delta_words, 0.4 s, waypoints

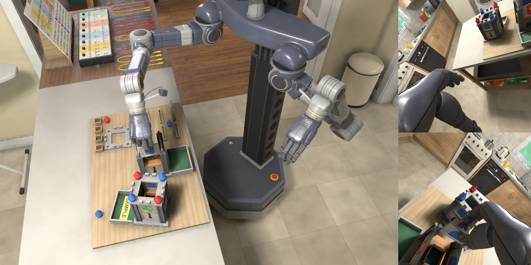R -223 995 779, -1 100 -3, 22 -3 -98, 2, tips 15 39 125, 24 56 125, 6 56 126, -10 42 56, -22 42 51. L 288 940 715, 0 100 0, 74 0 67, 96, tips 15 12 123, 21 -106 124, 4 -106 125, -13 -107 122, -28 -104 102. Base. Camera 1219, -3 77 64, 100 3 0

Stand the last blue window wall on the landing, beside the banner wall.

R down 33 close 2t500509497i499496499m499496498r500500500l501499500 L right 0 tipaway 0 B500501500
